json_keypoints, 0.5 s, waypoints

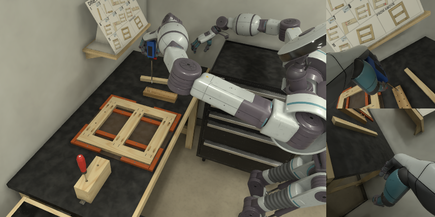R 710 -737 81, 22 -12 -97, 76 64 9, 65, tips 21 15 153, 30 100 155, 6 100 155. L 869 -220 297, 3 -5 -100, -100 -3 -3, 35, tips 20 -30 153, 29 -86 155, 7 -85 153. Base. Camera 283 1099 1154, 27 -70 -66, -92 -38 3
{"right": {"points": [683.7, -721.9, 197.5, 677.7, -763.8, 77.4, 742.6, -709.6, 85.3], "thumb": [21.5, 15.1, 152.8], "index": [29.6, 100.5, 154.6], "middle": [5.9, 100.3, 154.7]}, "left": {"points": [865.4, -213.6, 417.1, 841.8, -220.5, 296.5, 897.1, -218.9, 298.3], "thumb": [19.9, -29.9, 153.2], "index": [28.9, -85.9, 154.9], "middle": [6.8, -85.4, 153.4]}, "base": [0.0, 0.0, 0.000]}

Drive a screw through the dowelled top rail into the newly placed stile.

{"right": {"points": [682.8, -720.8, 197.5, 676.7, -762.9, 77.6, 741.6, -708.7, 85.3], "thumb": [21.4, 15.2, 152.8], "middle": [5.9, 101.0, 154.6]}, "left": {"points": [906.9, 20.8, 357.9, 891.2, -45.8, 257.3, 929.7, -35.5, 252.5], "thumb": [22.7, -67.7, 140.4], "index": [29.4, -63.2, 147.8], "middle": [6.6, -69.0, 147.4]}, "base": [-0.1, 0.0, 0.000]}
